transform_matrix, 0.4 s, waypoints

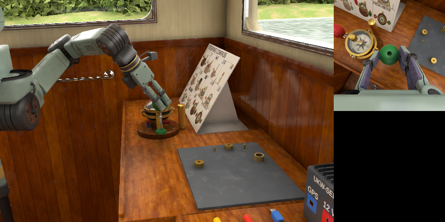R 646 30 973, 53 18 -83, 32 -95 0, 50. Base. Camera 437 -937 1266, 22 92 -32, 97 -25 -4
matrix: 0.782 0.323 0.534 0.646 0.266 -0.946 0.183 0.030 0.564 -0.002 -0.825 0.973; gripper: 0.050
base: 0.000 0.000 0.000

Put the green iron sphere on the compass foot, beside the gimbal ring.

matrix: 0.781 0.323 0.535 0.644 0.266 -0.946 0.184 0.029 0.566 -0.001 -0.825 0.967; gripper: 0.041
